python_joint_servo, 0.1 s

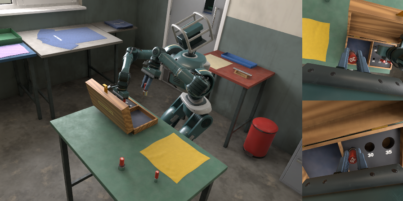R joints 94 7 -99 77 -92 76 -132, 516 38 71, 16 6 -99, 39 -92 0, 20. L joints 127 49 -92 118 -79 101 -92, 405 205 298, 35 13 -93, 35 -94 0, 21. Torso joints 319. Base. Camera 842 1371 988, -33 -78 -53, -94 33 10
right.servo_j([1.636, 0.119, -1.722, 1.342, -1.606, 1.335, -2.303])
right.gripper.move(0.020)
left.servo_j([2.210, 0.861, -1.606, 2.064, -1.374, 1.759, -1.608])
left.gripper.move(0.021)
torso.move(0.319)
base.move(0.000, 0.000, 0.000)

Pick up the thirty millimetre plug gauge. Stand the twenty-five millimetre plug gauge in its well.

right.servo_j([1.616, 0.104, -1.727, 1.307, -1.600, 1.334, -2.323])
right.gripper.move(0.009)
left.servo_j([2.211, 0.861, -1.605, 2.064, -1.373, 1.760, -1.608])
left.gripper.move(0.009)
